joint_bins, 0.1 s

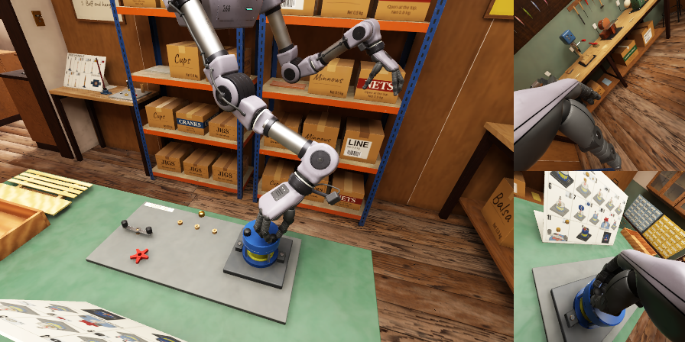R joints 30 1 43 -31 -97 128, 482 -387 130, -2 -4 -100, -58 -81 4, 12, tips 14 33 124, 22 61 125, 5 60 124, -12 43 56, -28 40 51. L joints 16 13 113 12 -92 5, 531 326 354, 0 0 -100, -100 0 0, 96, tips 15 12 123, 26 -105 124, 5 -106 125, -16 -106 122, -40 -102 103. Torso joints 668. Base. Camera 679 -793 612, -45 71 -55, 83 55 4

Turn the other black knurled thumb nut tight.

118 127 144 119 133 108 35 128 127 128 128 128 128 128 128 128 128 128 128 128 128 128 128 128 128 128 128 128 255 128 128 128 128 128 128 128 128 128 128 128 128 128 128 128 128 128 128 128
